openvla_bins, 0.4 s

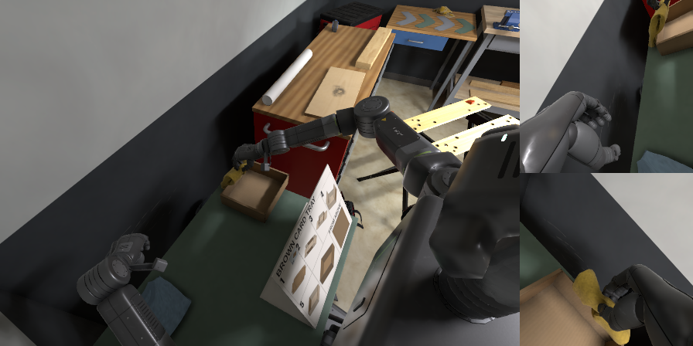R -72 -17 1008, -17 55 82, -96 -30 0, 3, tips 17 43 122, 20 62 126, 4 60 125, -12 55 122, -27 57 109. L -338 244 723, -8 58 81, 20 81 -56, 39, tips 15 -20 124, 21 -74 125, 4 -74 125, -12 -75 122, -27 -77 109. Base. Camera 1689, -2 -65 -76

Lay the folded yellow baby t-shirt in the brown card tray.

142 142 133 124 134 123 0 128 128 128 128 128 128 128 128 128 128 128 128 128 128 128 128 128 128 128 128 128 105 128 128 128 128 128 128 128 128 128 128 128 128 128 128 128 128 128 128
